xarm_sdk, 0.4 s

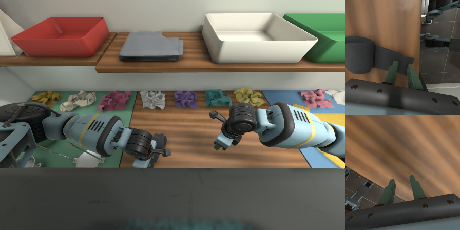R 353 -209 865, 0 1 -100, 77 -64 0, 36. L 292 105 811, 0 0 -100, -96 28 0, 24. Base. Head 0 54. Camera 156 0 1362, 58 0 -81, 0 -100 0
right.set_servo_cartesian([353.2, -209.0, 865.1, -179.8, -0.3, 50.2])
right.set_gripper_position(277)
left.set_servo_cartesian([292.0, 104.9, 810.7, 179.9, 0.1, -106.2])
left.set_gripper_position(186)
base.move(0.0, 0.0, 0.0)
head.move(0.1, 54.4)

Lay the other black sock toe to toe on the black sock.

right.set_servo_cartesian([353.1, -209.1, 865.3, -179.8, -0.3, 50.2])
left.set_servo_cartesian([290.9, 105.6, 800.2, 180.3, 0.3, -106.2])
head.move(0.0, 54.3)
